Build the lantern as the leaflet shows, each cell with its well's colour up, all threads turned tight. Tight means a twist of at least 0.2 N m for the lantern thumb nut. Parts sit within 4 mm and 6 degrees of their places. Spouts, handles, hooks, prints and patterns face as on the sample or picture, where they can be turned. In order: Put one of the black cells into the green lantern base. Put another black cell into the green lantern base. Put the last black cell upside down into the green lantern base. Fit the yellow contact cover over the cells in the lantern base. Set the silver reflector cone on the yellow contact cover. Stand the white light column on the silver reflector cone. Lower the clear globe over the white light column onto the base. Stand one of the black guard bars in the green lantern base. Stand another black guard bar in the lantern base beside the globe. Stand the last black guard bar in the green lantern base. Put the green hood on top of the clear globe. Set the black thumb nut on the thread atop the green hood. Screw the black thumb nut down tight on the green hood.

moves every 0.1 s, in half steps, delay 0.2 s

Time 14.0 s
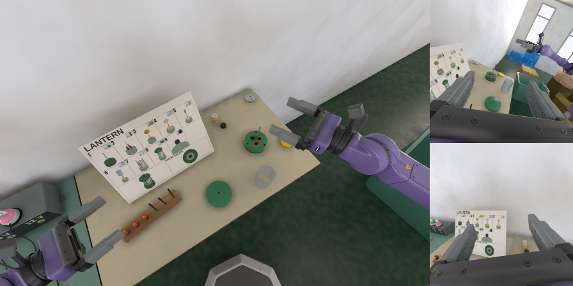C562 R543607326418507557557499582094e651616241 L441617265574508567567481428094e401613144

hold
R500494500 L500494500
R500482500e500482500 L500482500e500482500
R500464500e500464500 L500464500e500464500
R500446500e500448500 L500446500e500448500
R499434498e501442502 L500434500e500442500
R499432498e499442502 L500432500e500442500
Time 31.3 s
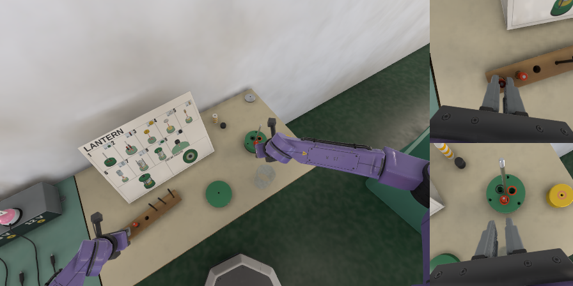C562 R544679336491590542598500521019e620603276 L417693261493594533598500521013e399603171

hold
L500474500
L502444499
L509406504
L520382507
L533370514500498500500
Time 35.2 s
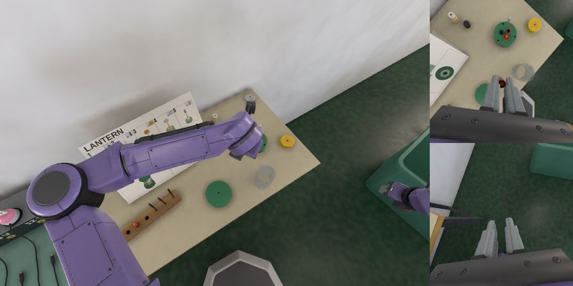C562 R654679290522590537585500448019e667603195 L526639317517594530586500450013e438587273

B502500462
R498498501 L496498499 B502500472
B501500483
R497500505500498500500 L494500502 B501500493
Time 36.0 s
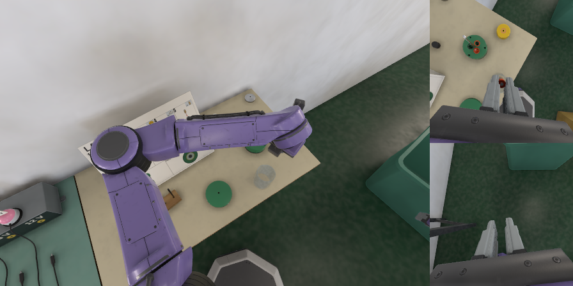C562 R672679270528590533575500434019e669603173 L551639318522594526576500435013e456587290

B549500498
B557500498
B563500498
B568500499
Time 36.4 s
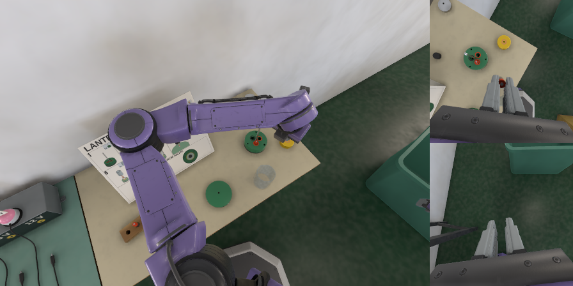C562 R679679283528590533576500434019e676603186 L558639331522594526576500435013e463587303

B571500499
B571500499
B570500499
B566500499
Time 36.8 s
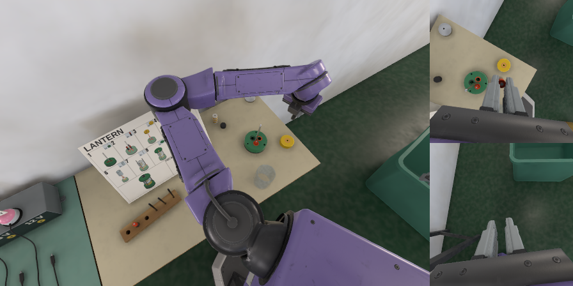C562 R693679306528590533575500434019e690603210 L572639355522594526576500435013e477587326

B561500499
B553500499
B545500499
B534500500
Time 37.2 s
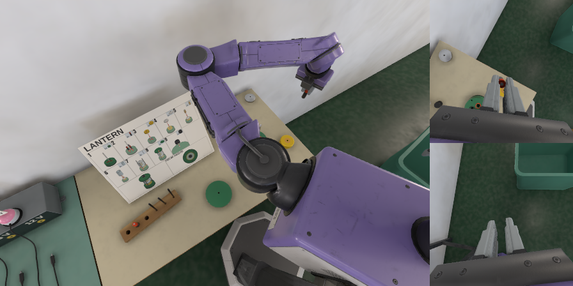C562 R707679330528590533575500434019e704603233 L586639379522594526576500435013e491587350

B523500500
B512500500
B504500503
B500500511
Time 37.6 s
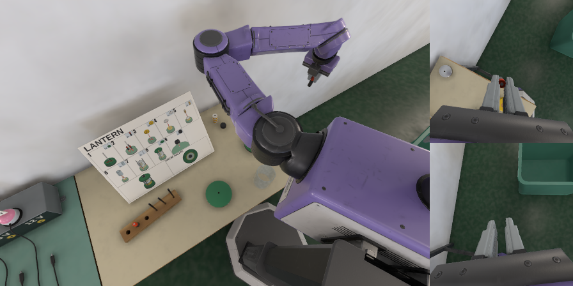C562 R715679343528590532575500434019e711603246 L594640392522594526576500435013e499587363

B499500521
R497498503 B500500531
R497500505 L497502505 B501500540
L497500503 B502500549
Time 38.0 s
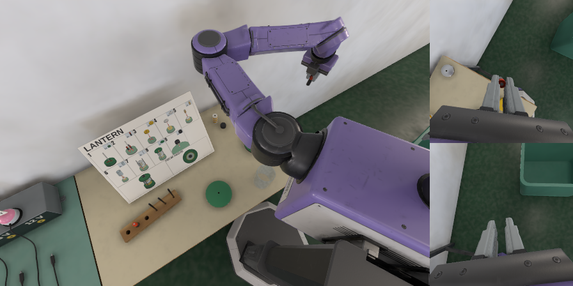C562 R713679346528590534577501436019e712603250 L591639392522594527577500437013e497587362

B502500556
R498498501 L498498499500498500500 B501500563
B501500569
L498500499 B502500575
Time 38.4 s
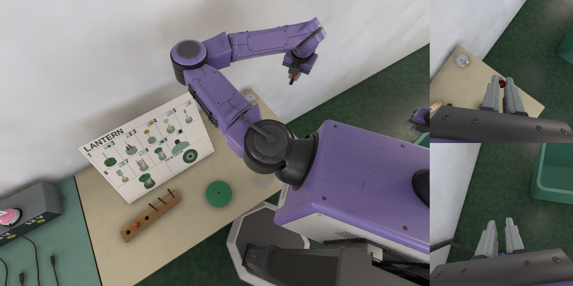C562 R700679364523590537584500446019e711603268 L573639394518594529585500447013e483587351

R498500501 B502500579
B502500583
R498500501 L498500499 B502500585
B502500587
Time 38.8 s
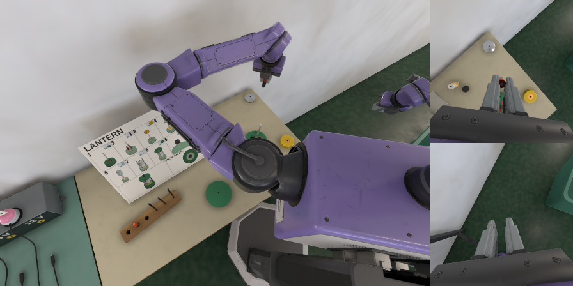C562 R674679388515590541594500465019e706603296 L544639390511594532594500467013e465587330

B502500587
B502500586
B502500584
B502500581
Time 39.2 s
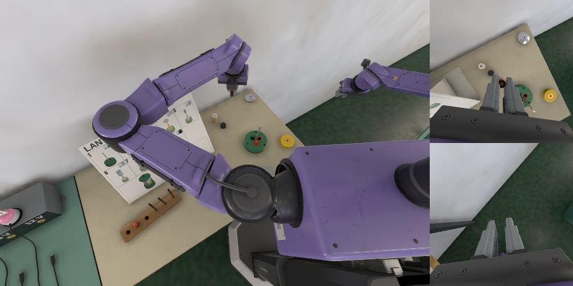C562 R639679408505590543599500489019e692603327 L512639379503594534600500491013e451587301

B502500576
B501500571
B501500565
R502500499 B501500558
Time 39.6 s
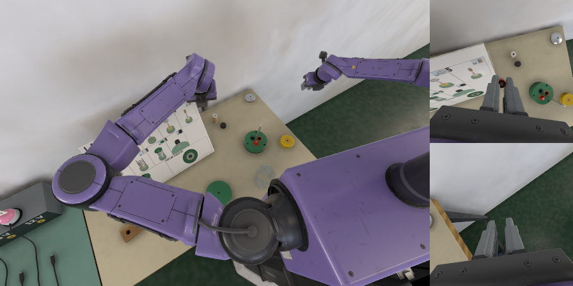C562 R602679419495590543599500512019e672603352 L485639361495594534599500514013e444587271

L502500501 B502500550
B501500541
R504500501 L503500503 B501500533
B500500523
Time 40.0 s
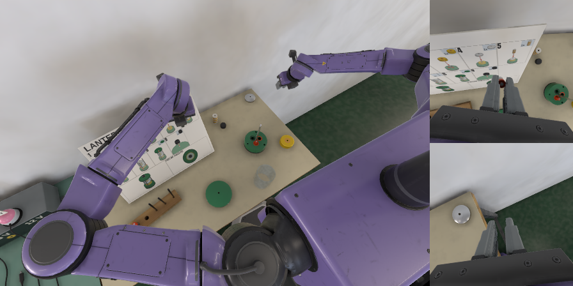C562 R574679421487590541596500529019e655603367 L469639344490594533595500531013e443587248

B500500514
R504500499 L502498501
hold
hold
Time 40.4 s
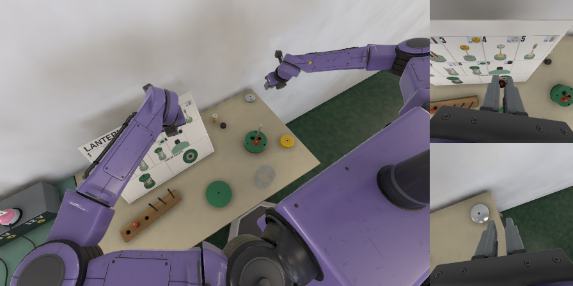C562 R562679420484590540593500536019e647603373 L463639336487594532593500538013e444587239

hold
L500500500500502500500
hold
hold
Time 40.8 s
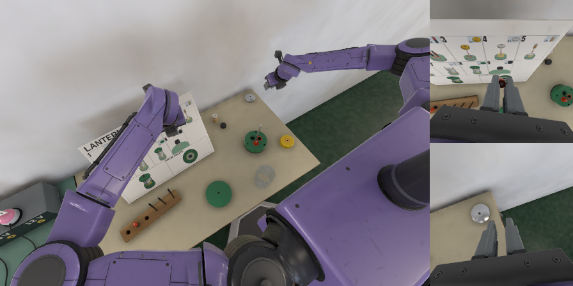C562 R563679420484590540593500536019e647603373 L463639336487594532593500538013e444587239

hold
L521498509500490500500
L542496518500480500500
L572492530500466500500
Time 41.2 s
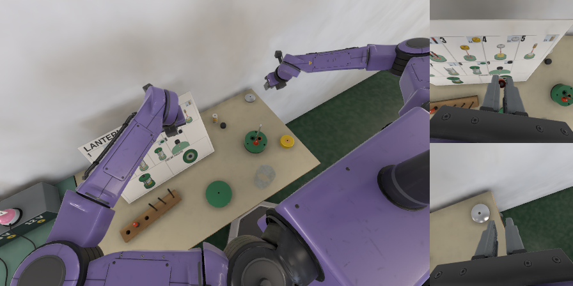C562 R563679420484590540593500536019e647603373 L463639336487594532593500537013e444587239

L591490538500458500500
L607490544500452500500
L611490545500450500500
L613492544500448500500
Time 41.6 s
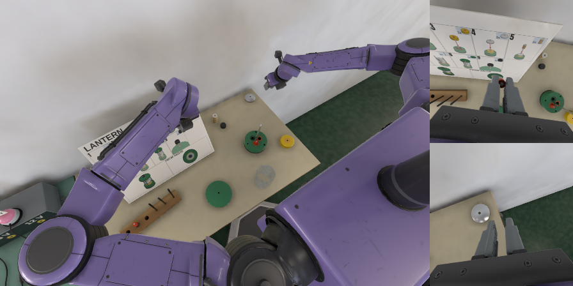C562 R563679420484590540593500536019e647603373 L474638341482594529585500553013e445585248

L613494542500448500500
L614498540502448499500
L616504537502448499500
L617510535502448499500
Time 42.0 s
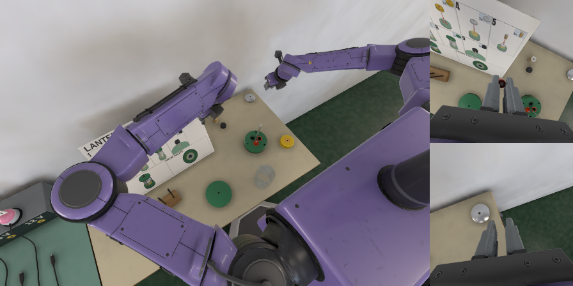C562 R563679420484590540593500536019e647603373 L491637348475594522567501574013e451581268

L618516531500448500500
L619522528500448500500
L619528526500448500500
L620536524501448498500
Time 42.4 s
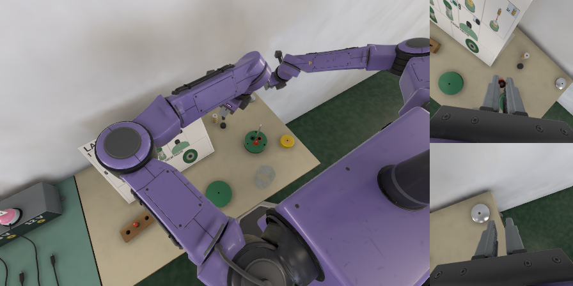C562 R563679420484590540593500536019e647603373 L509638353469594515543500590013e462580287

L622540521501450498500
L623546519501450498500
L624548516500448500500
L624554514500448500500
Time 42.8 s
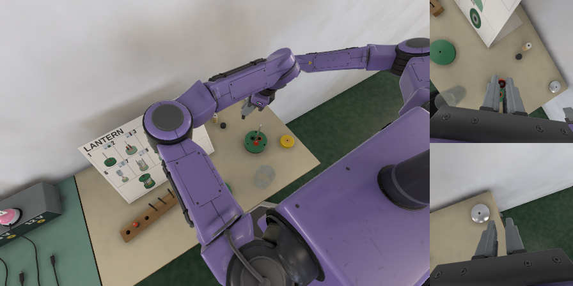C562 R563679420484590540593500536019e647603373 L528644357467594505517500599013e478583301

L620562514502450499500
L596584510502458499500
L568610505502466499500
L529630500
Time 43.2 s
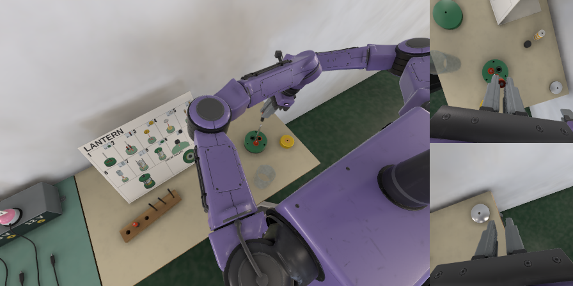C562 R563679420484590540593500536019e647603373 L547652359466594496489500599013e497590310

L501638496
L486622493
L483598492
L488562495
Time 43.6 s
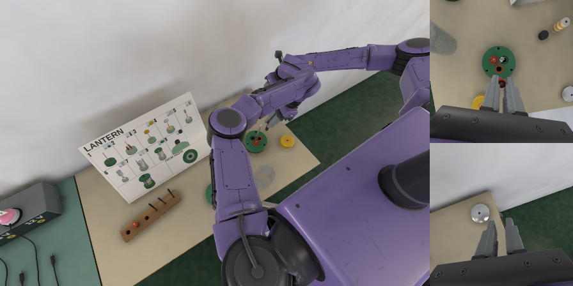C562 R563679420484590540593500536019e647603373 L553672359467594492477500597013e508602311

hold
L498512499500500500500
hold
hold
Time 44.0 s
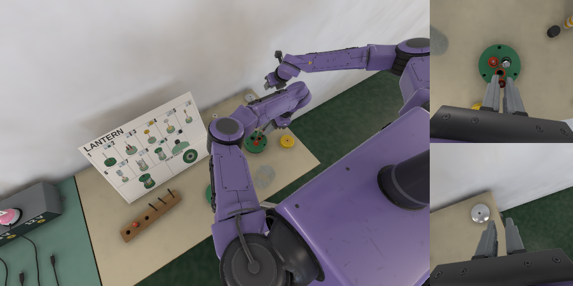C562 R563679420484590540593500536019e647603373 L551682358467594492477500597013e507610310

hold
L488504495
L480512493
L477520492
L484528494
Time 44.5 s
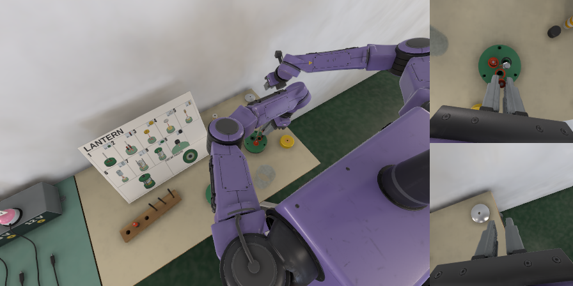C562 R563679420484590540593500536019e647603373 L550682358467594492477500597013e507610310

L493534496
L498538499
L500540500
L500540500
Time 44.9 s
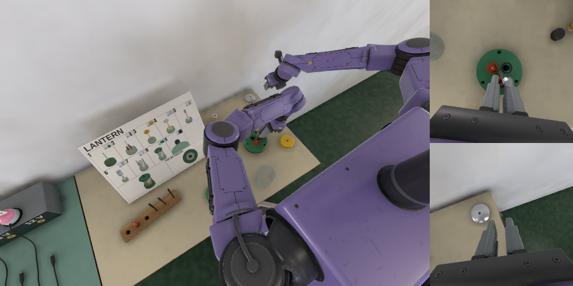C562 R563679420484590540593500536019e647603373 L548687357467594492477500597013e505612309

L500530500
hold
hold
hold
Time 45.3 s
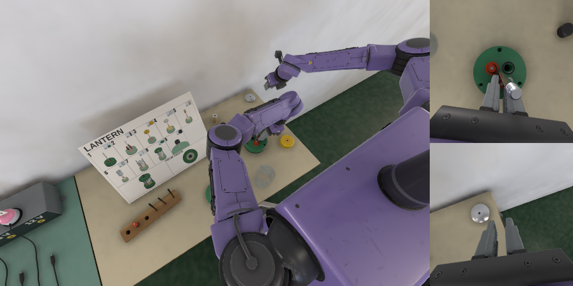C562 R563679420484590540593500536019e647603373 L548692357467594492477500597013e506616308

L500502500499500498510
L500502500499500498506
L500496500
L507472502
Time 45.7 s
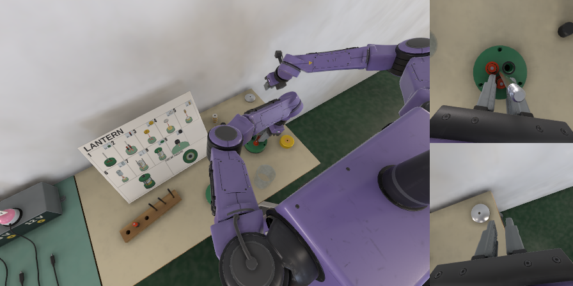C562 R563679420484590540593500536019e647603373 L548693357467594492477500597023e506616308

L516444504
L534414497
L548394485
L550388456
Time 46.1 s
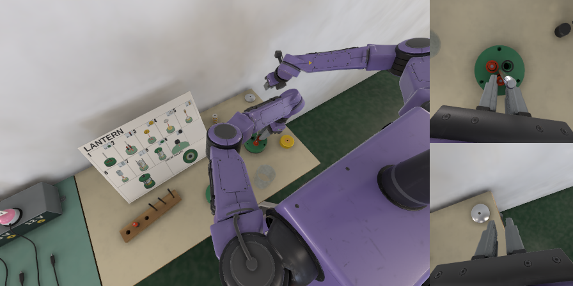C562 R563679420484590540593500536019e647603373 L549688358468594492477500597019e506614309

L543392430
L530416419
L518444427
L509470450
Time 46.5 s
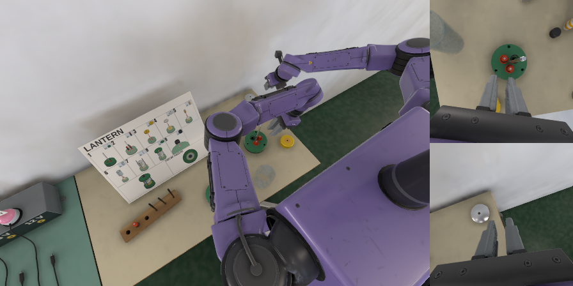C562 R563679420484590540593500536019e647603373 L557671351468594493477500597019e505606311

hold
L501496489
hold
hold
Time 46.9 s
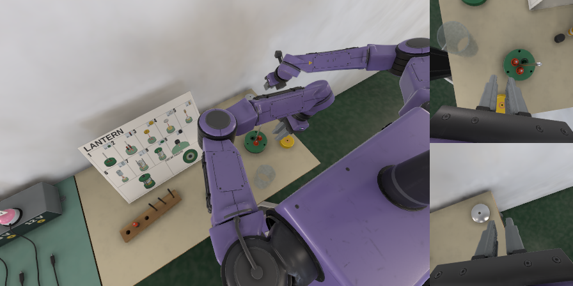C562 R563679420484590540593500536019e647603373 L558666344468594492477500597019e502602311

L499500498
B499500501
B491500511
B477499529
R499496496 B464498547
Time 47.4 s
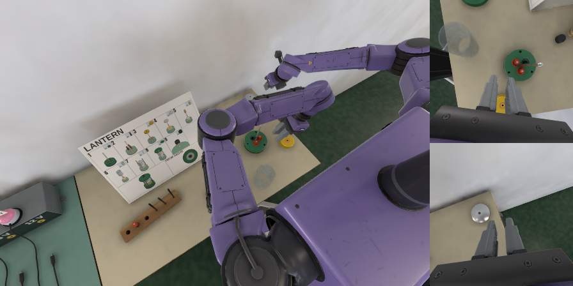C562 R563679420484590540593500536019e647603372 L558666343468594492477500597019e502602310

L501496489 B458498555
R497492490 B460498549
B471499536
R500506506
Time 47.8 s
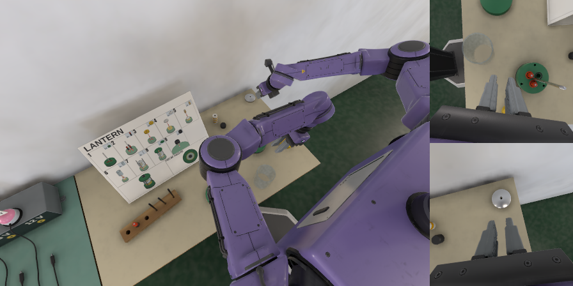C562 R550678405479590538588500548019e641603369 L556666328469594488464500593019e504602292

R501510512
hold
hold
R502494493
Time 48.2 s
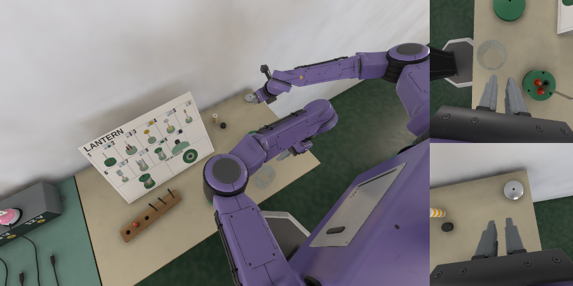C562 R546679400478590537586500551019e637603367 L555666323469594487460500592019e506602281

L504496493
hold
hold
hold
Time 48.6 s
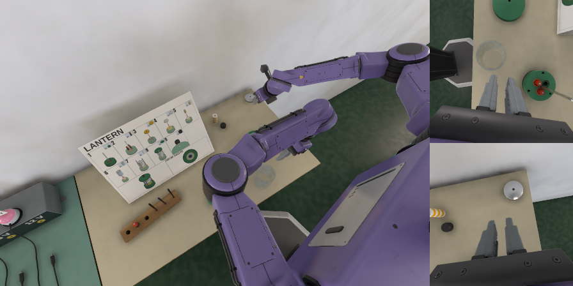C562 R547678399477590537586500551019e638603367 L556666322469594487460500592019e506602281

hold
hold
L479496483500504500500
L453494471500510500500
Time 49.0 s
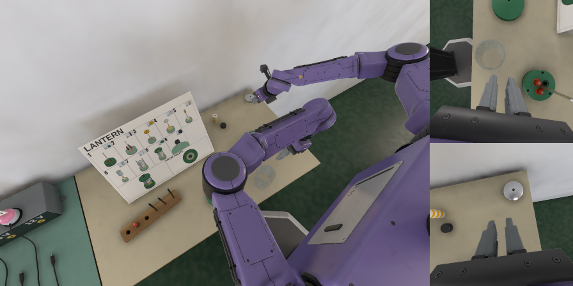C562 R546679400478590537586500551019e638603367 L555666323469594486460500592019e506602281

L419490451500516500500
L394488437500522500508
L380486424500524500500
L377484419500526500500
